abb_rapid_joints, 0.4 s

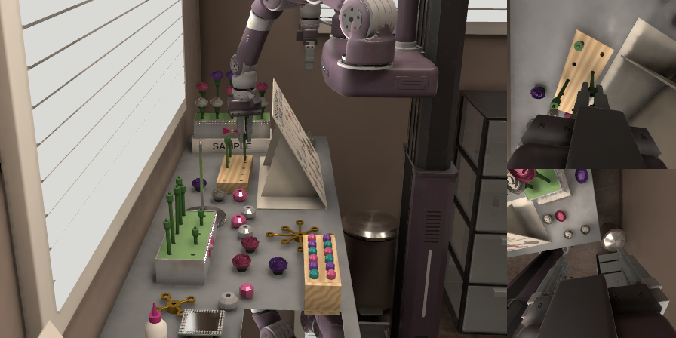R joints 72 27 28 103 0 23 -71, 174 -529 272, 0 0 -100, 0 -100 0, 94. L joints -48 66 24 61 0 30 -27, 372 -165 119, 0 0 -100, -97 -26 0, 13. Torso joints 884. Base. Camera 236 1750 741, 5 -93 -35, -100 -6 0
T_ROB_R: MoveAbsJ [71.5,26.7,27.7,103.0,-0.2,22.6,-71.4], vmax, fine, tool0;
T_ROB_R: g_MoveTo 94.0;
T_ROB_L: MoveAbsJ [-48.5,65.6,23.7,60.7,0.2,29.9,-26.6], vmax, fine, tool0;
T_ROB_L: g_MoveTo 13.3;
Set_torso [884.2];
Set_base [0.0,0.0,0.0];

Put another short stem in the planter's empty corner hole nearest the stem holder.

T_ROB_R: MoveAbsJ [71.5,26.6,27.8,103.1,-0.2,22.5,-71.4], vmax, fine, tool0;
T_ROB_L: MoveAbsJ [-41.8,51.2,29.2,74.1,0.5,25.8,-23.0], vmax, fine, tool0;
T_ROB_L: g_MoveTo 0.0;
